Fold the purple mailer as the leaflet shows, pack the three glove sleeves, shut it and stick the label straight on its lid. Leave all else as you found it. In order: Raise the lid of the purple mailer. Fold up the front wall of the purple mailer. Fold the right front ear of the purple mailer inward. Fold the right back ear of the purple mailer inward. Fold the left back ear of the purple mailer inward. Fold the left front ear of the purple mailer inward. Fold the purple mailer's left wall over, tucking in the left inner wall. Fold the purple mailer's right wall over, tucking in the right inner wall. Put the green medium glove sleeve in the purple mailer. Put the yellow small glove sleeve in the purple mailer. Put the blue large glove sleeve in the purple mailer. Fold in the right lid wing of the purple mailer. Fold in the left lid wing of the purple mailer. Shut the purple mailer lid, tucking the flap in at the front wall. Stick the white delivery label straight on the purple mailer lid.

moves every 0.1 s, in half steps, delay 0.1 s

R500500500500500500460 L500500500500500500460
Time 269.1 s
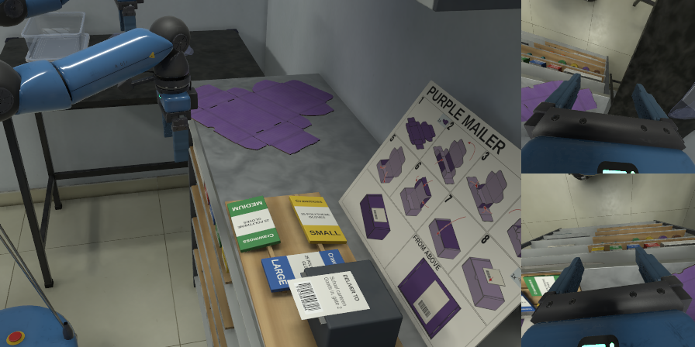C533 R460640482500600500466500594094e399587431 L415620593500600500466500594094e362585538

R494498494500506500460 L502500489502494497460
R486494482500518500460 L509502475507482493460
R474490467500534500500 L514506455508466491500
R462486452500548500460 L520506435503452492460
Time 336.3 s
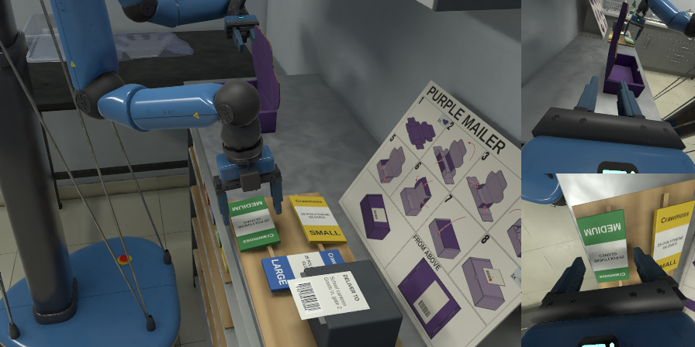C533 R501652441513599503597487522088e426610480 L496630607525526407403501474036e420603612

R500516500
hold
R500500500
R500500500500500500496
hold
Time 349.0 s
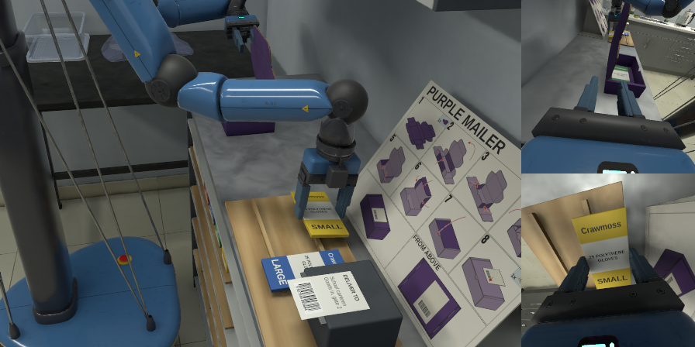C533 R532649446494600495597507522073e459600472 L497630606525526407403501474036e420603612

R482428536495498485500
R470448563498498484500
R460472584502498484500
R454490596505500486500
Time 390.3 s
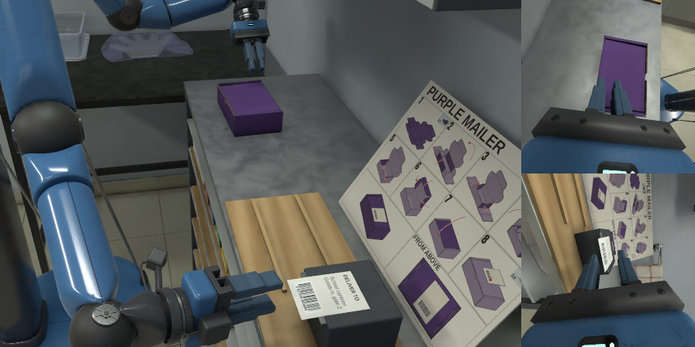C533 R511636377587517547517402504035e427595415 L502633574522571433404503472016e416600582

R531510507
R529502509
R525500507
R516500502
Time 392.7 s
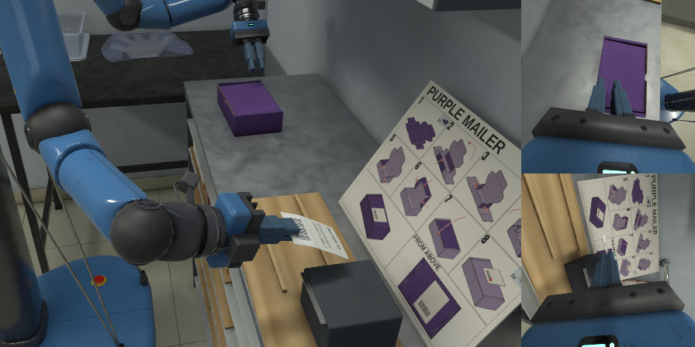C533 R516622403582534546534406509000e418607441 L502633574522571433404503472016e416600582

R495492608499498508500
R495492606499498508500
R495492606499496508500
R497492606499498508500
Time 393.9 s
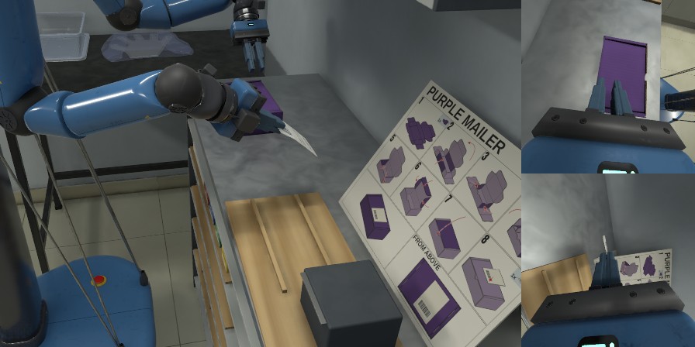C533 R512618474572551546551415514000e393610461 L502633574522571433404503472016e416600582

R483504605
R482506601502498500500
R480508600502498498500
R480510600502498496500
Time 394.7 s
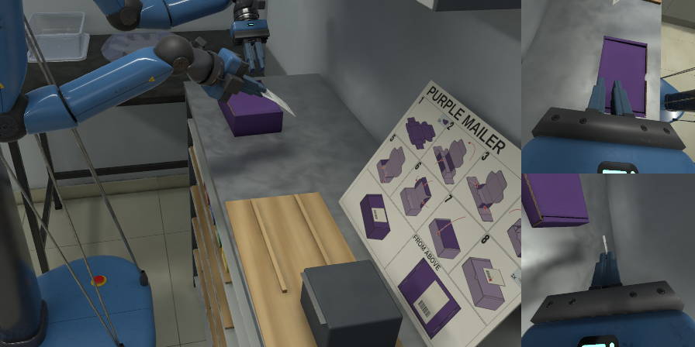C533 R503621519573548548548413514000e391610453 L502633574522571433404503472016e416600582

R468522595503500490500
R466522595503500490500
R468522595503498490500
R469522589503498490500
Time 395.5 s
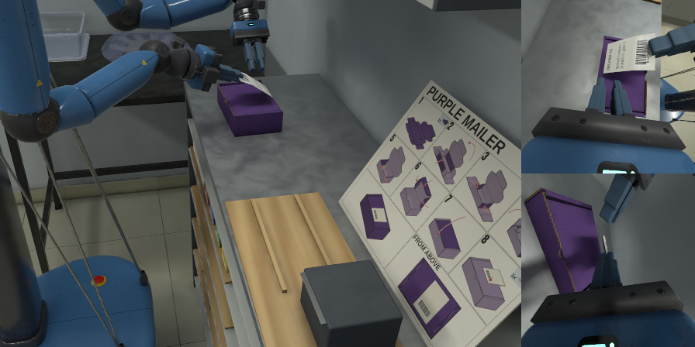C533 R491629553579537549537408511000e401611457 L502633574522571433404503472016e416600582

hold
hold
hold
hold
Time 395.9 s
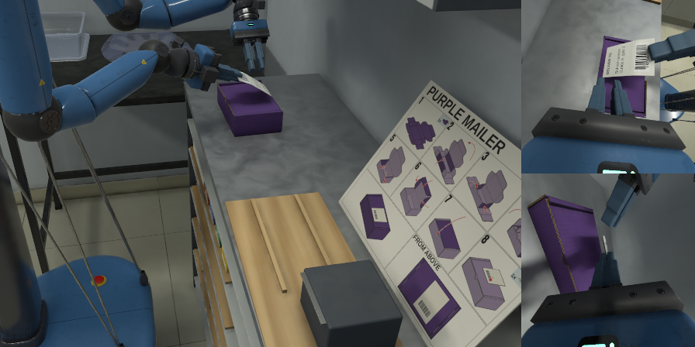C533 R491629554579537550537408510000e401611457 L502633574522571433404503472016e416600582

hold
R500500498
hold
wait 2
R498514500
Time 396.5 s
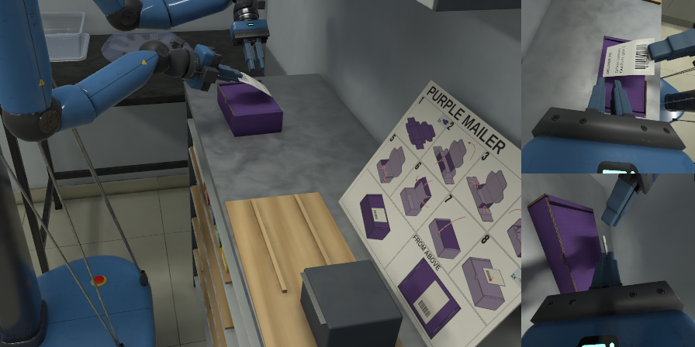C533 R491629554579537550537408510000e401611457 L502633574522571433404503472016e416600582

R498528500 L500500496
R498532500 L504504480
R496530500 L510508463
R494532497 L513512447
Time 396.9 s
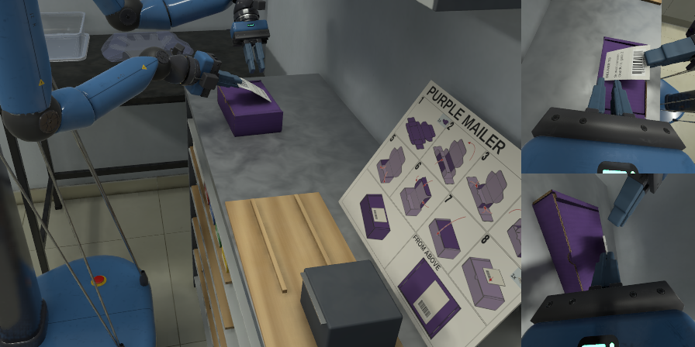C533 R490635554579537549537408511000e401611457 L503634571522571433404503472016e416600580

R494530497 L514516441
R494526497 L514522445
R494524497 L513528455500500498500
R496514500 L509528471
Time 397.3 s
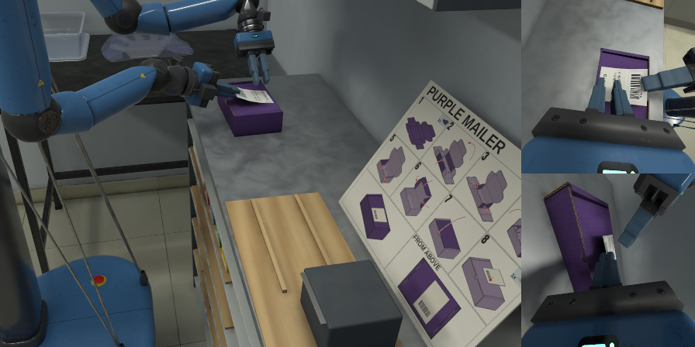C533 R489641553579537550537408510000e401611457 L506638559522571433404503473016e417601576

L504526484
L501522494
L500518498
L500516498
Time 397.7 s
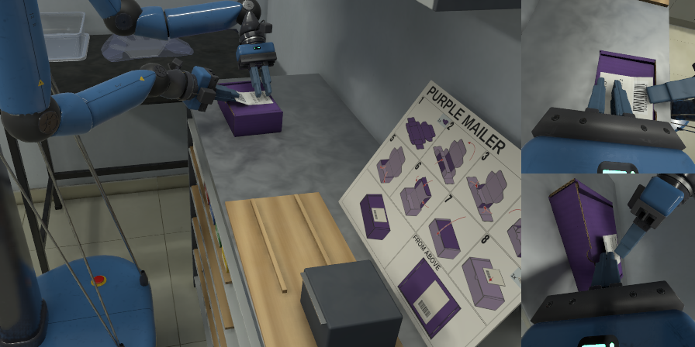C533 R489642553579537549537408510000e401610457 L507643556522570433404504473016e417601575

hold
hold
R502502500
hold
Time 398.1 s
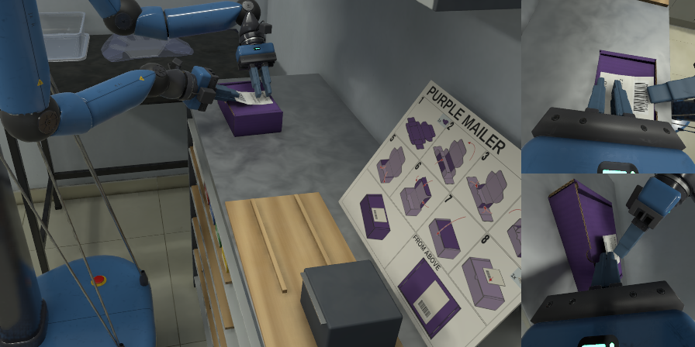C533 R489642553579537549536407510000e401610457 L507643556522570432404504473016e417601575

hold
hold
R502500500500500500510
hold
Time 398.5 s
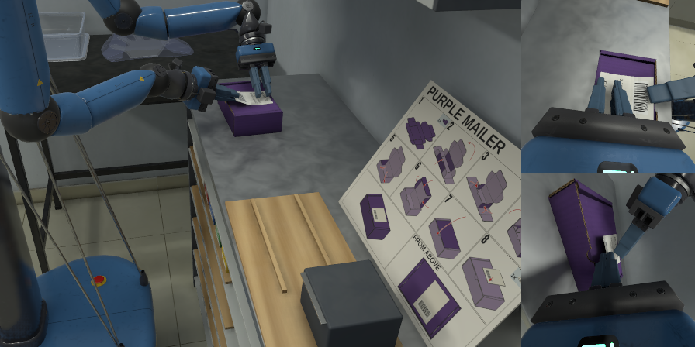C533 R489642553579537549536407510000e401611457 L507643556522570432404504473016e417601575

hold
hold
R496500496
R485496486
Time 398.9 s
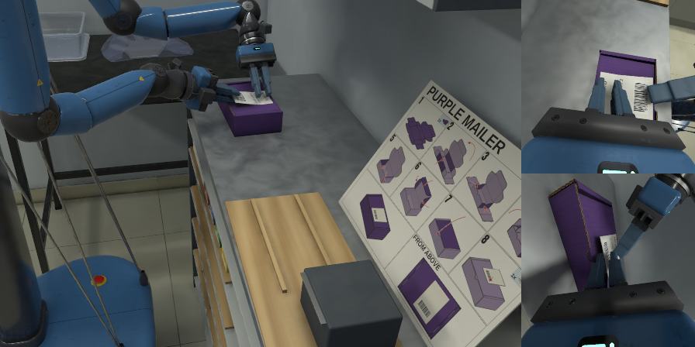C533 R489642553579536549536407510010e401610456 L507643556522570432404504473016e417601575

R476492477
R475492469
R482488458
R496480441
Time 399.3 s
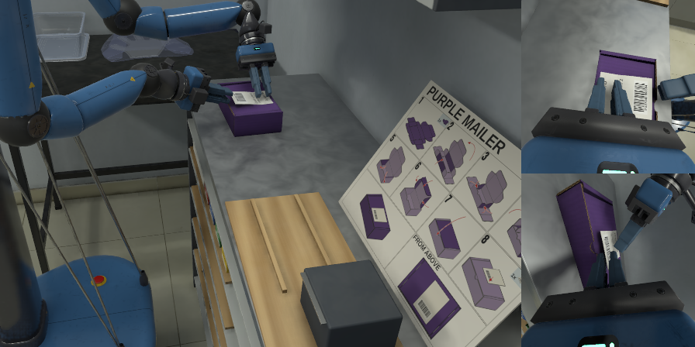C533 R483640547579537549536407510010e396610449 L507643556523570432404505473016e417601575

R510474425500500502540 L500510498
R521470416497500508540 L498498498
R527468416495502514540 L499490490
R528468418494502519540 L503490472
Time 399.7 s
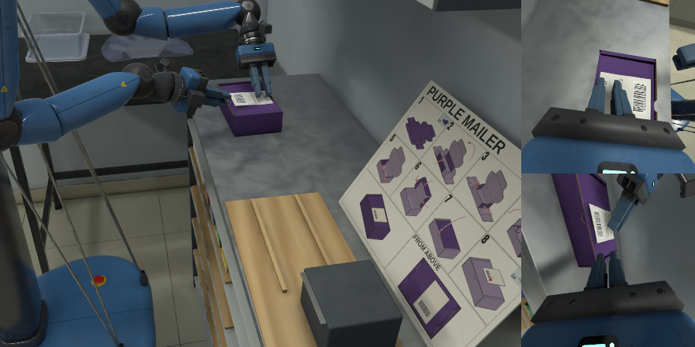C533 R486635530577541549540409512010e386607442 L507643556522571433404504473016e416601575

R528470424494500523540 L504496462
R524476438494500519530 L501508474
R519482456495500514500 L499518490
R510492477497500508500 L500518500
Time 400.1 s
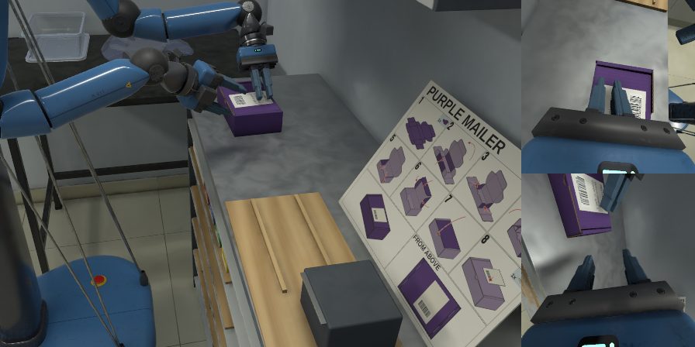C533 R491629515570554547553417515060e382607448 L507643550522571433404504473016e416601573

R505498494
L500502502
L496492500
L477490494
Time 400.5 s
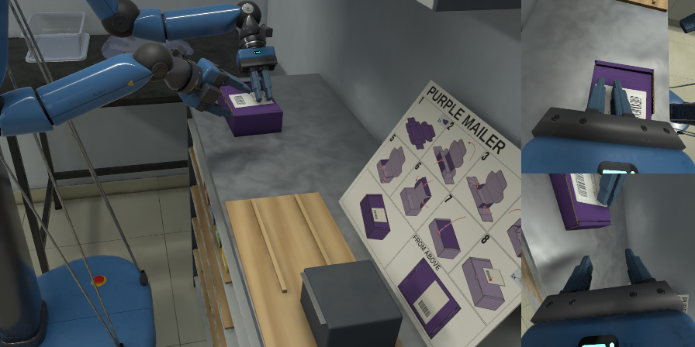C533 R492628514569556546555418516060e382608449 L507643550522570433404504473016e416602573

L455494487
L441498484
L445500484
L467512491
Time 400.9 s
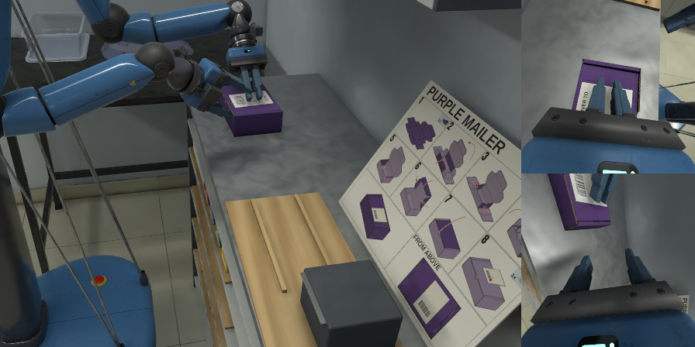C533 R492628514569556546555418516060e382608449 L497642547522571433404504472016e405606570

L490522497
L502518500
hold
L502502502
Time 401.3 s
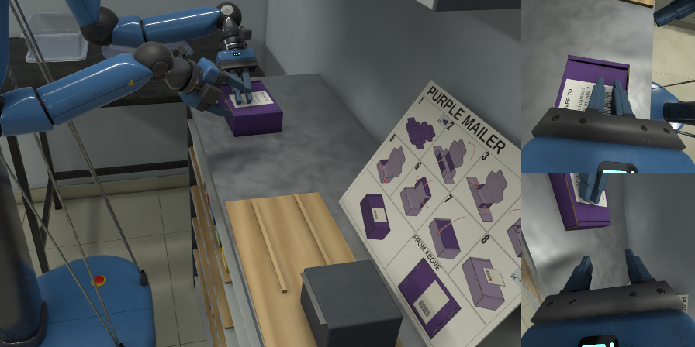C533 R492628514569555546555418516060e382607449 L495644546522570432404504473016e403606570

L502492504
L496488522
L490494539
L491508529
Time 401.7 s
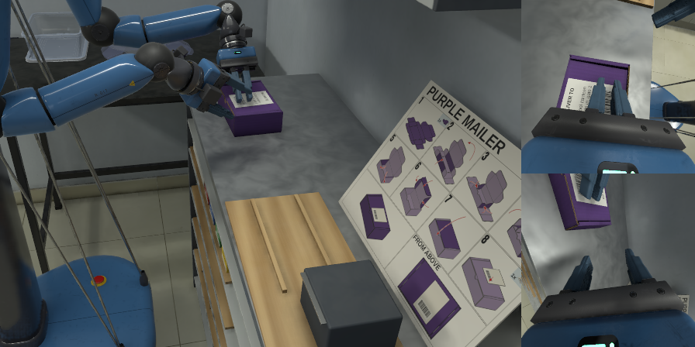C533 R492628514569556546555418516060e382608449 L494642549522571433404504472016e403607571

L495518510
L498516500
hold
L500502500
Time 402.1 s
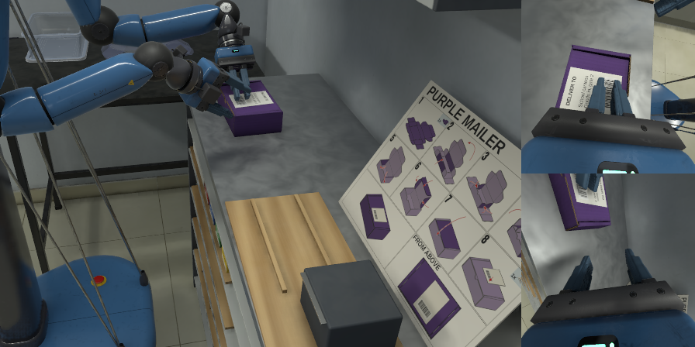C533 R492628514569555546555418516060e382607449 L493644552523570432404505472015e403606571

L498492504
L494488521
L488494537
L491508527
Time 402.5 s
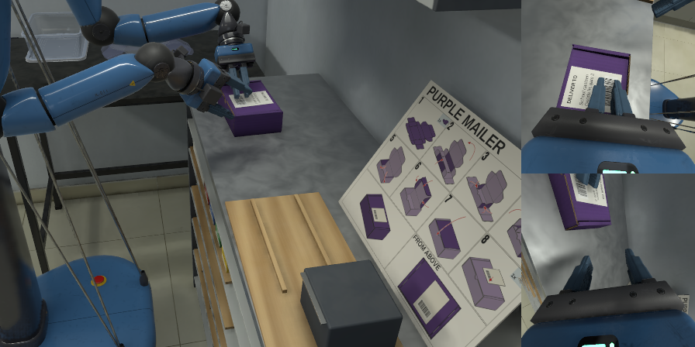C533 R492628514569556546555418516060e382608449 L493642554522571433404504473016e403607572

L495518510
L500514500
L500512500
hold
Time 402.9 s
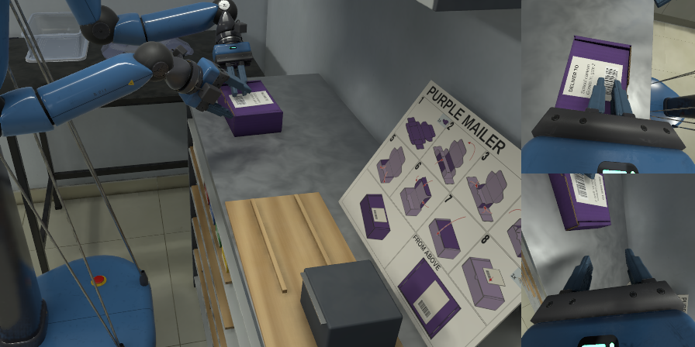C533 R492628514569555546555418516060e382607449 L491644558523570432404505473016e403606573

hold
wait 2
R504500502
R506500503
hold
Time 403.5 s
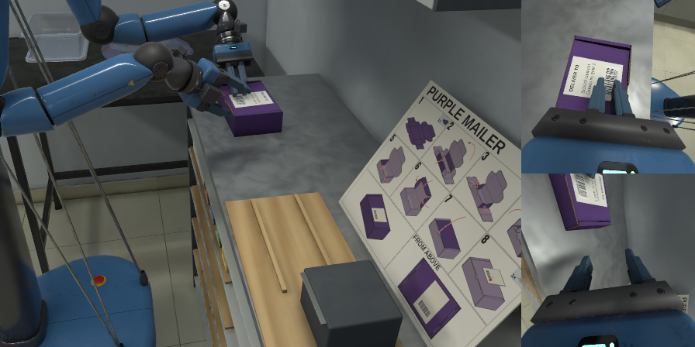C533 R492628514569555546555418516060e383608449 L492644558523570432404505473016e403607573

hold
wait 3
L500502498
L504492500
R502500502 L526488505
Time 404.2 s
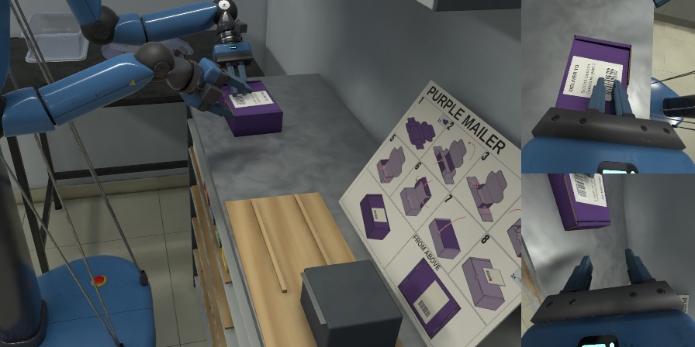C533 R493628514569556546555418516060e383608449 L492643558522570433404504472016e403607573

L547490513
L557494516
L553498515
L531508509500500500500
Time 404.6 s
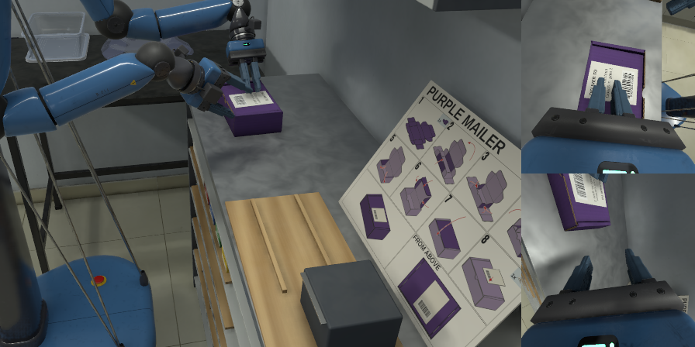C533 R493628514569556546555418516060e383608449 L503642561522571433404504473016e414602576

L510520503
L500516500
L498510500
L498496500
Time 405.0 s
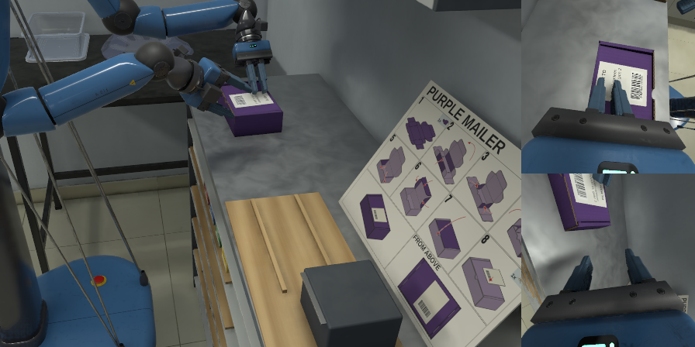C533 R492628514569555546555418516060e383608449 L504643561522570432404504473015e415601577

L497480506500500502540
L491466529496500500540
L480468554492500499540
L472474576488500499540
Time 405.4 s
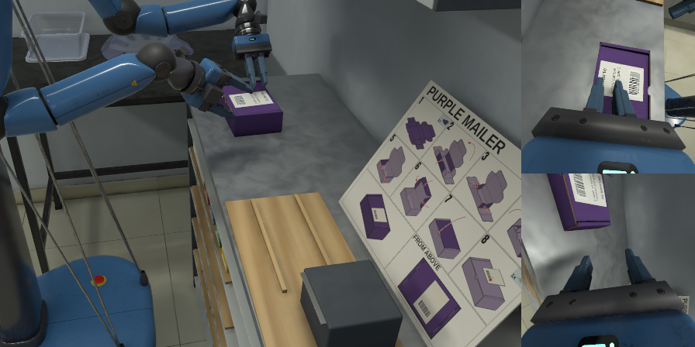C533 R493628514569556546555418516060e383608449 L503639566522569431404503472027e415601578

L469480587484500498500
L471484592484500500500
L473488586486502501500
L479490568490502499500
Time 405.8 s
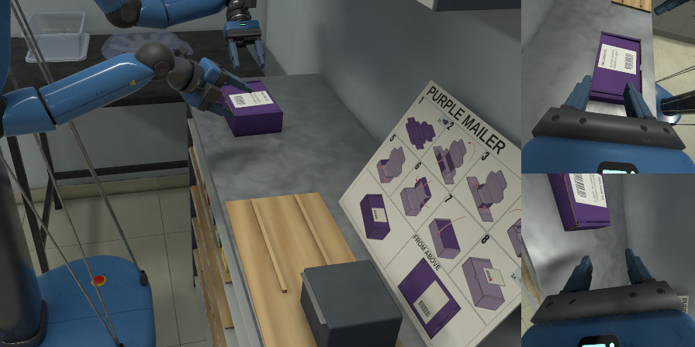C533 R493628514569556546555418516060e383608449 L496634584523561424404501472059e415600586

L483492545494500499500
L492494521
L495498506
hold
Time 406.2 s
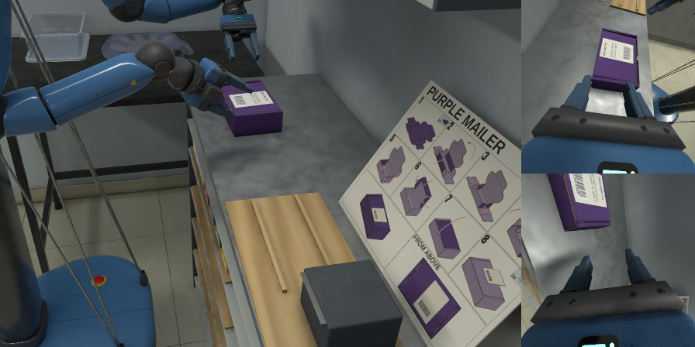C533 R493628514569556546555418516060e383608449 L493633593523557421404500473059e415597592

hold
hold
hold
L500500500498500500500
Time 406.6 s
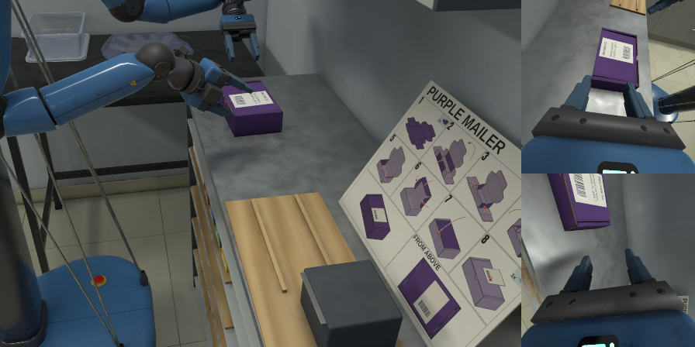C533 R493628514569556546555418516060e383608449 L493633593523557421404500473059e415597592

hold
hold
hold
hold
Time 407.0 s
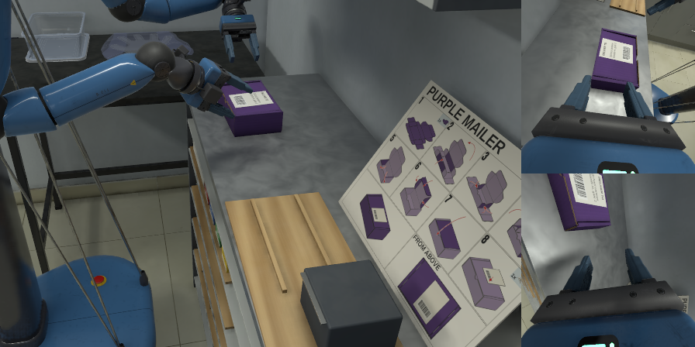C533 R493628514569556546555418516060e383608449 L493633593523557421404500473059e415597592

hold
hold
hold
hold
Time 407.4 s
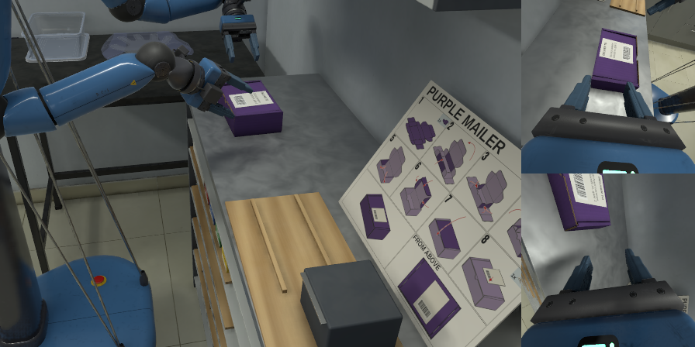C533 R493628514569556546555418516060e383608449 L493633593523557421404500473059e415597592

hold
hold
hold
hold
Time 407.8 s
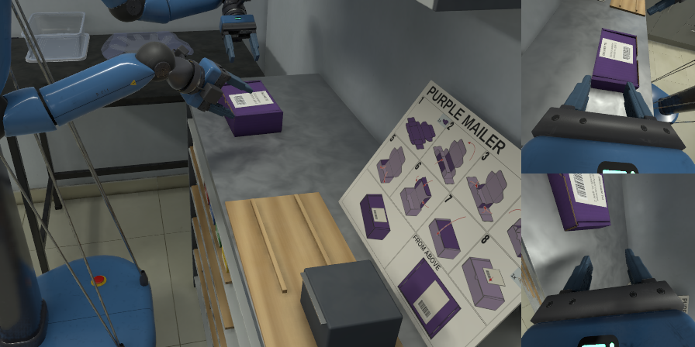C533 R493628514569556546555418516060e383608449 L493633593523557421404500473059e415597592

done
